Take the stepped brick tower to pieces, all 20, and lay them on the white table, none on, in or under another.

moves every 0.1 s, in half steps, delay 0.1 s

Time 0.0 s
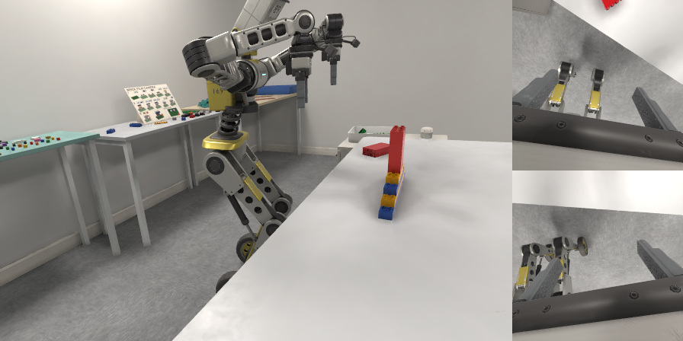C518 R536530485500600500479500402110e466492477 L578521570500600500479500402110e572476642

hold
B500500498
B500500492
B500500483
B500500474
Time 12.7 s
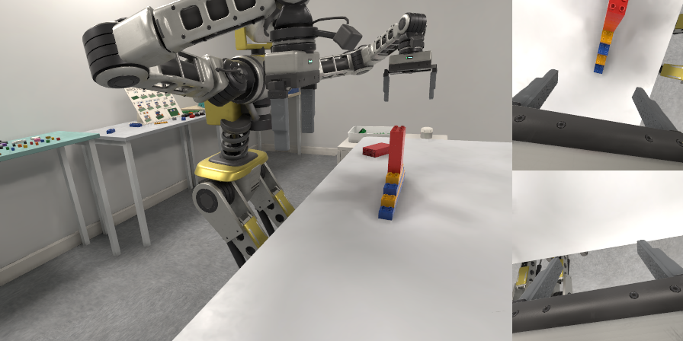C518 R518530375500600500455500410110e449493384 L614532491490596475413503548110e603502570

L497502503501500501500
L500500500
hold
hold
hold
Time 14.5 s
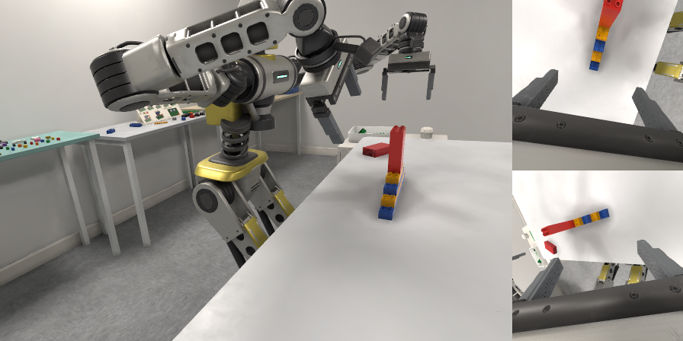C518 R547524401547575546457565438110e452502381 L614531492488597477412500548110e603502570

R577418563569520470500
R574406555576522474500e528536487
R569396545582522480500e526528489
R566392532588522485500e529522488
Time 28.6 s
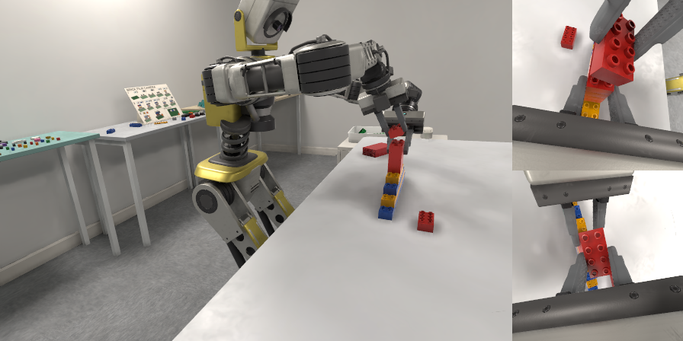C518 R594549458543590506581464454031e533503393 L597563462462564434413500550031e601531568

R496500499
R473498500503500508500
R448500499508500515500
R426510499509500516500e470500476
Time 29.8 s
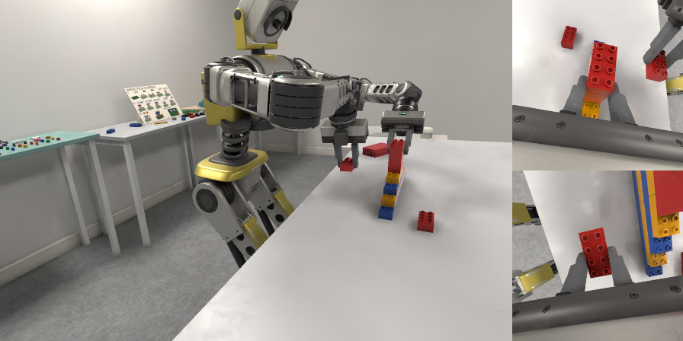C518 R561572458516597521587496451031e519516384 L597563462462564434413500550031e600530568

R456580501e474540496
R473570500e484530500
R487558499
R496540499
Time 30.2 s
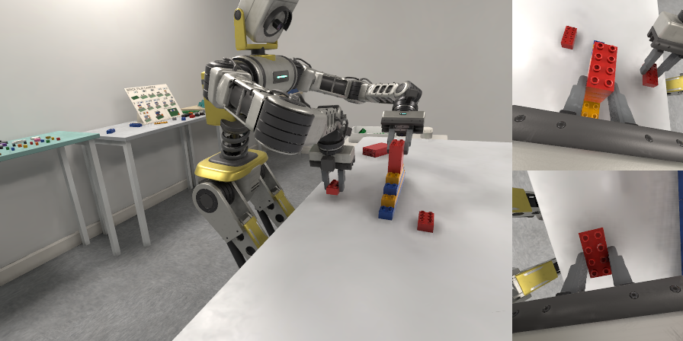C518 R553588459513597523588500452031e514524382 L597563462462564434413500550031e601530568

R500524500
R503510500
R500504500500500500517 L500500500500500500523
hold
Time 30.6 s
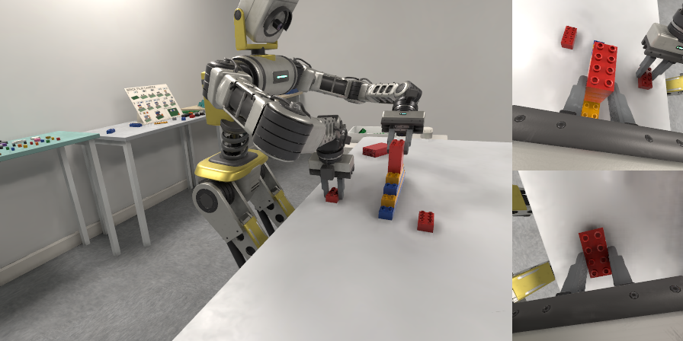C518 R553593459513597523588500452031e513528383 L597563462462564434413500550032e601530568

hold
hold
R500494500500500500506 L500502500
R500468500 L501518501
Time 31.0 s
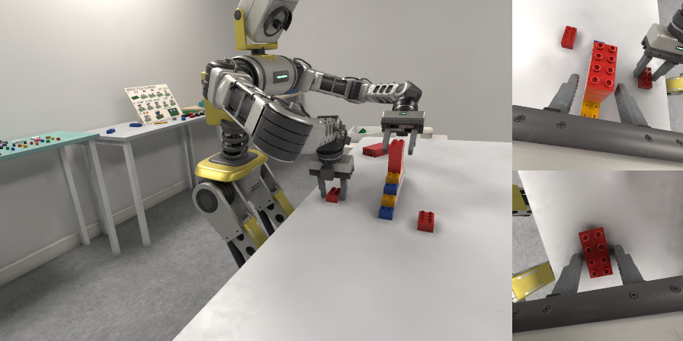C518 R553593458513597523588500452054e513528383 L597563462462564434413500550054e601531568

R503438500 L502534504
R514424499 L500526503
R528424498 L500508500500500500460
R548424497 L500500500500500500460
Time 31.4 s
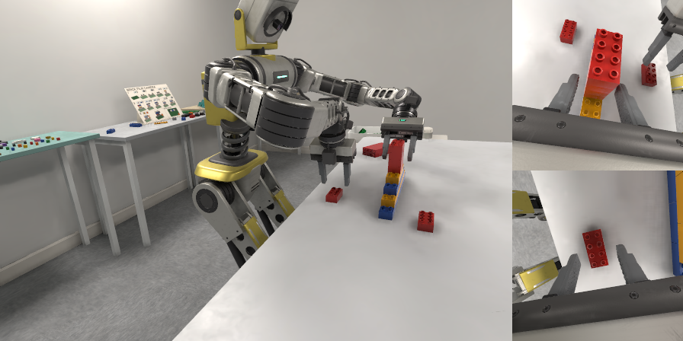C518 R555580458513597523587500451054e514522382 L598568462462564434413500550054e600533569

R562424496 L500500500500500500460
R568424496 L500500500500500500490
R571426496 L500500500500500500490
R572428497500502500500e540458522 L500500500500500500490
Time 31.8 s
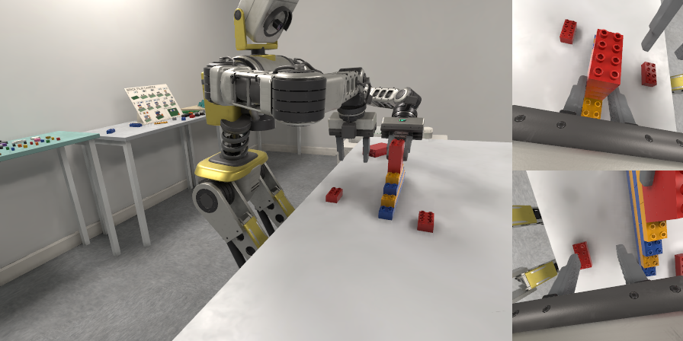C518 R568564458513597523588500452054e521514384 L598568462462565434413500550031e600533568

R575434497e540460527
R582456498e541478529
R586482499e545492537
R575502500500500500500e540500533 Le501498501
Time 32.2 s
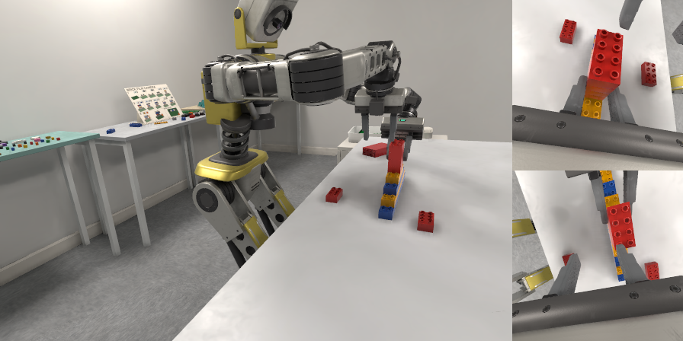C518 R585552457512597523587500451054e529507390 L598568462462565434413500550031e600532568

R558508501e528506525
R533506499e515504513
Re504502504 Le501498501
L500500500
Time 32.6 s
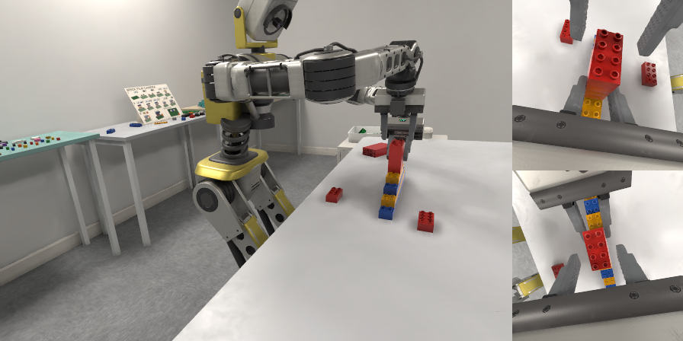C518 R595553457512597523587501451054e536507396 L598568462462564434413500550031e600531568

hold
R500502500
R500518500
R500534500
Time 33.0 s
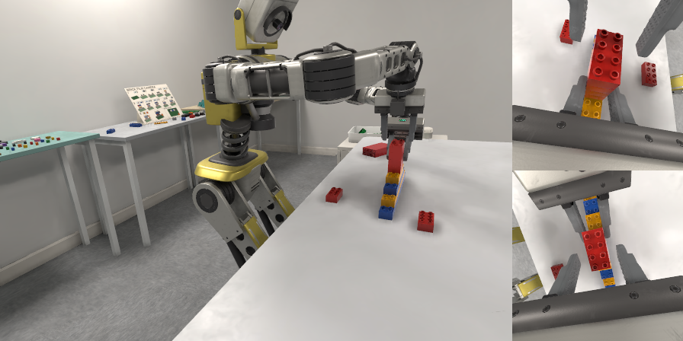C518 R595554457513597523587500451054e536507396 L598568462462564434413500550031e600531569

R500530500
R500518500
hold
hold
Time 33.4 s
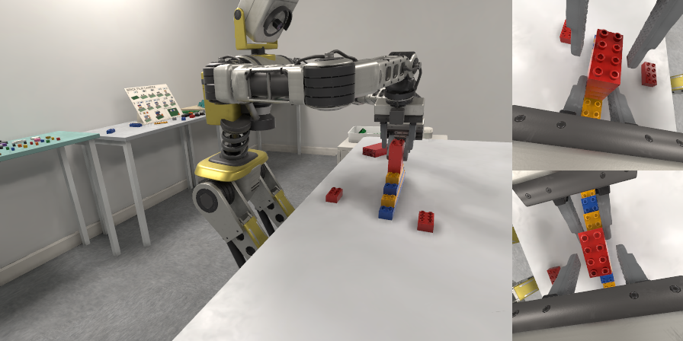C518 R595559457513597522587500451054e536510396 L598568462462564434413500550031e600531569

hold
R500500500500500500460
R500500500500500500460
R500500500500500500460
R501500499500502500490
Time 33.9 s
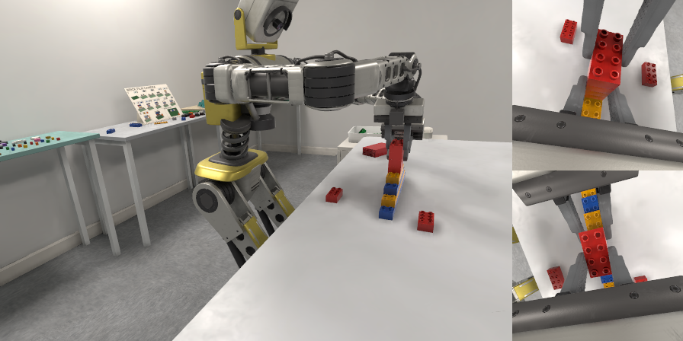C518 R595559458513597523587500451031e536510396 L598568462462564434413500550031e600531569

R500498500497502492490
R500496500489500479490
R500494500483500468500
R499494501480500466500
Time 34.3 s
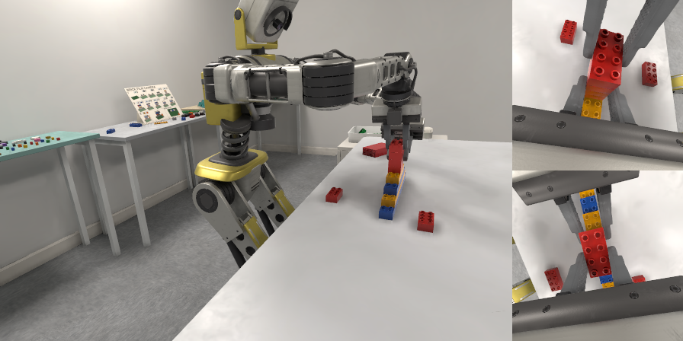C518 R595559458519596519587493451031e535509395 L598568462462564434413501550031e600531569

R497486500483500468500
R497472500486500477500
R500468500491500484500
hold
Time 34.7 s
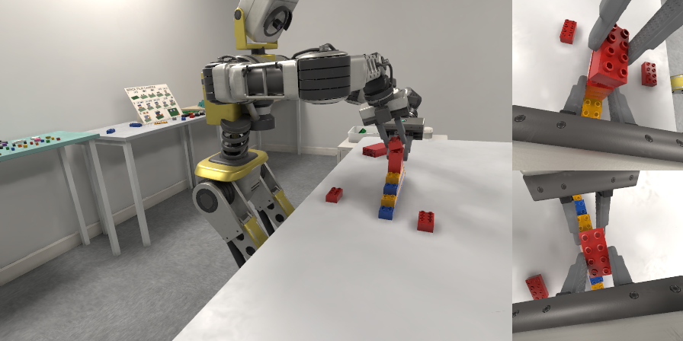C518 R594556458540591507582467453031e533506393 L598568462462564434413500550031e600531568

R499498501
hold
hold
R514498481503500508500e494492495
R529498459508500515500
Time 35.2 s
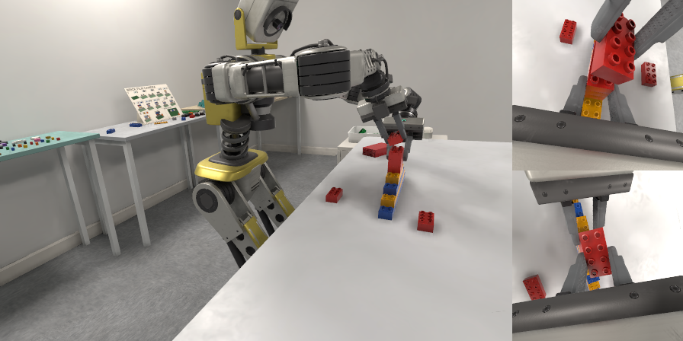C518 R594554458543590506581464454031e533505393 L597568462462564434413500550031e600531569

R542498441511500518500
R548506431509500516500
R548526431509500516500
R543546437509500516500
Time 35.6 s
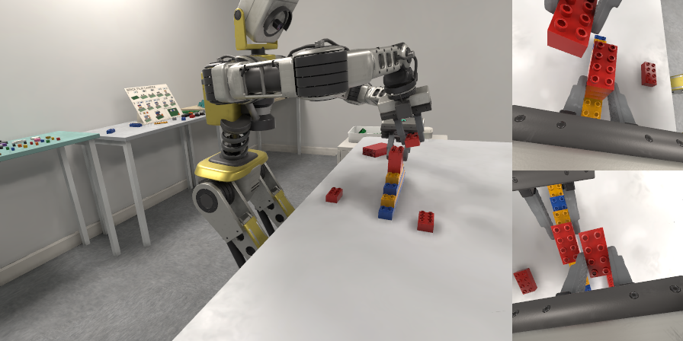C518 R603554446532594512585477452031e531506392 L598568462462564434413500550031e600532569

R535564443509500516500
R529572446508500515500
R527576449508500515500
R528576450508500515500
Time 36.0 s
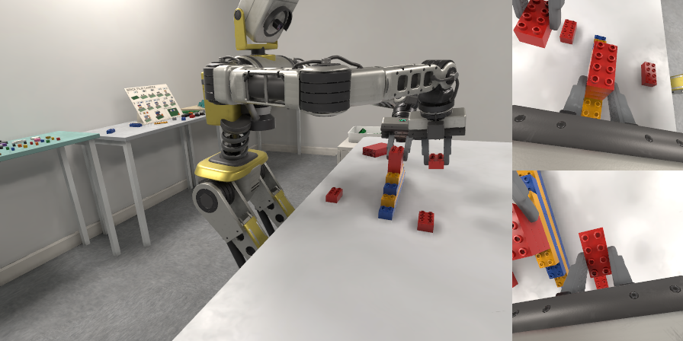C518 R611566434520596519587492451031e534513394 L598568462462564434413500550031e600532569

R528578453506500508500
R526580459e519532527
R517572472
R506560487
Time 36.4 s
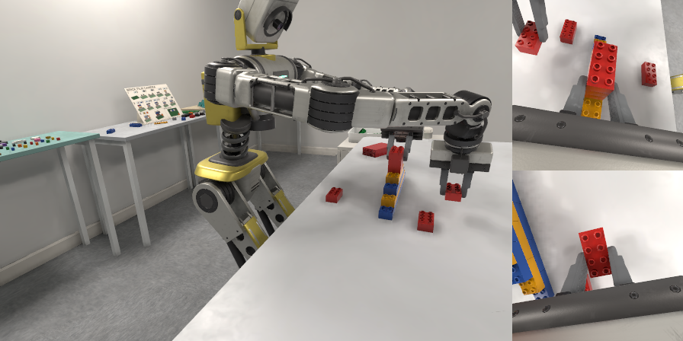C518 R616583424512596523587501451031e539521401 L598568462462564434413500550031e600532569

R501542496
R500524500
R501510501
R500504500499500501517 L500500500500500500523
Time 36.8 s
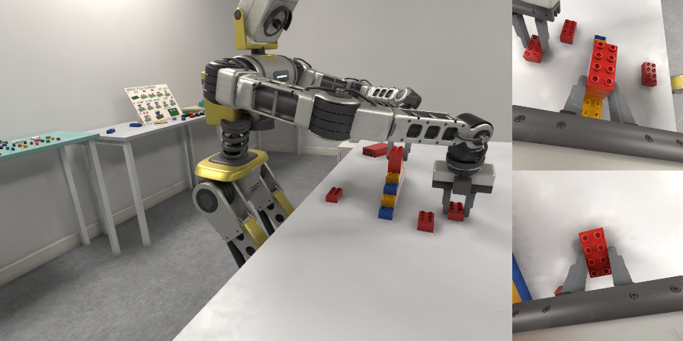C518 R617593422513596523587500451031e539526403 L598568462462564434413500550031e600531569

hold
hold
hold
R500494500500500500506 L500502500
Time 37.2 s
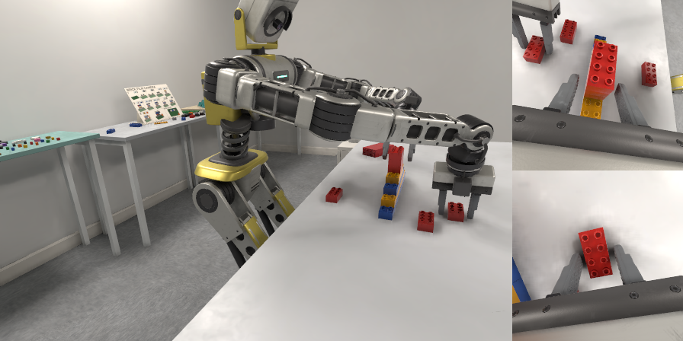C518 R617593422512597522587500451048e540526404 L598568462462564434413500550054e600532569

R500468500 L500518500
R499438501 L500534500
R494426510 L500526500
R484428524 L500510500500500500460
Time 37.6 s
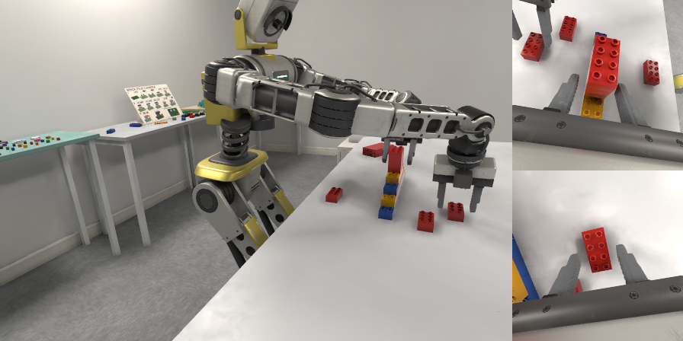C518 R617587422513597522587500451054e539523402 L598572462462564434413500550054e600533568

R474430538e483462474 L500500500499500499460
R466432553e482462476 L500500500500500500460
R461434559e483466480 L500500500500500500490
R461436559e485468484 L500500500500500500490
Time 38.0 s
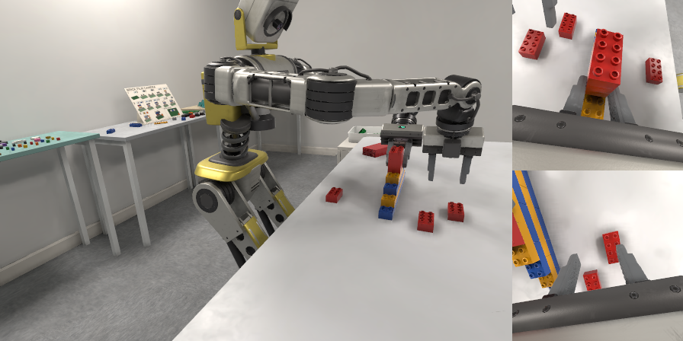C518 R612571430513597522587499451054e536515397 L598573462462564434413500550031e599534568

R460438560 L500500500500500500490
R458446565501500501500
R459466570
R459488573
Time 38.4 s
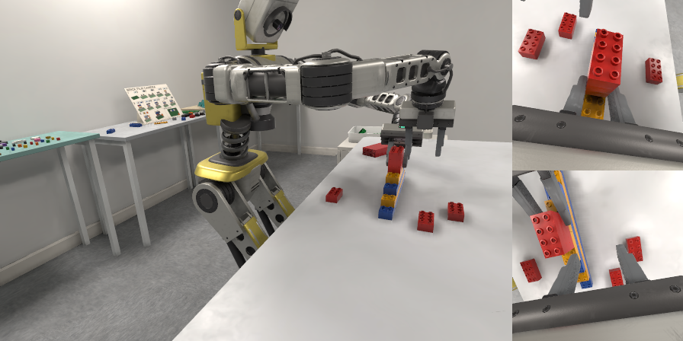C518 R603558443513597522587500451054e534509394 L598573462462564434413500550031e599534568

R465502563
R474508547
R485508526
hold
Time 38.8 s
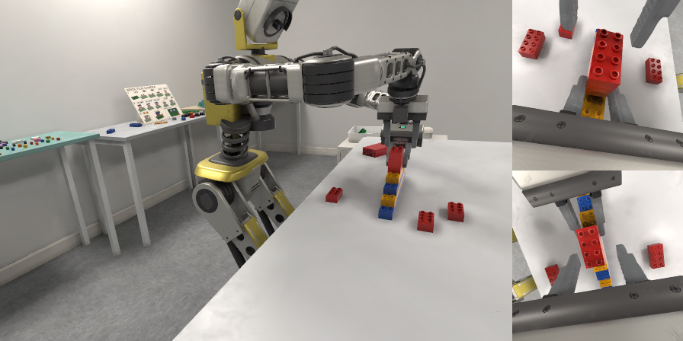C518 R596557456513597522587500451054e535509395 L598573462462564434413500550031e599534568

hold
hold
hold
R501518499
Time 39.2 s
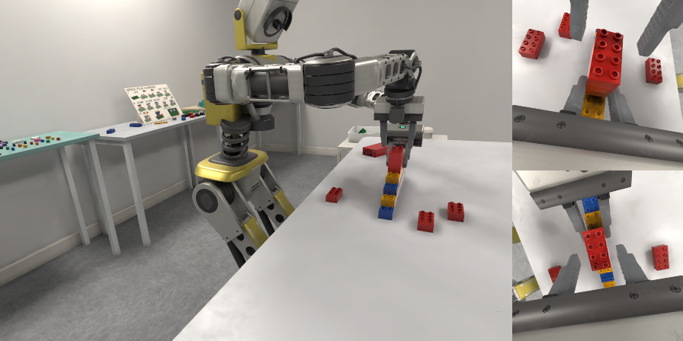C518 R595558457512597523587500451054e536509396 L598573462462564434413500550031e599534568

R501534499e497508497
R501532499e497506497
R500518500e497506497
Re500506500
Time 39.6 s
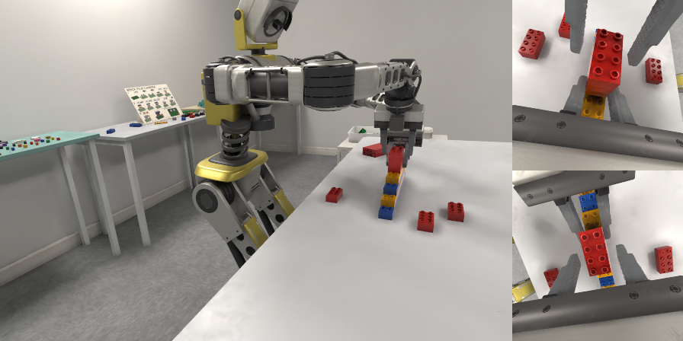C518 R595563457513597523587500451054e535510395 L598573462462564434413500550031e599534568

hold
hold
R500500500500500500460
R500500500500500500460
R500500500500500500460
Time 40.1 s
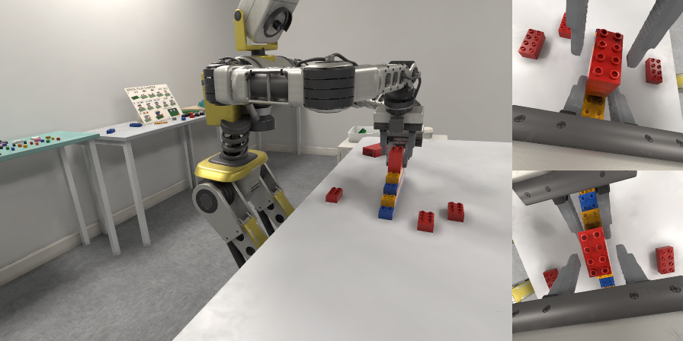C518 R595564457512597523587500451052e535511395 L598573462462564434413500550031e599534568

R501500499500500500490
R501500499500500497490
R500498500492502485490
R499496501484502473500
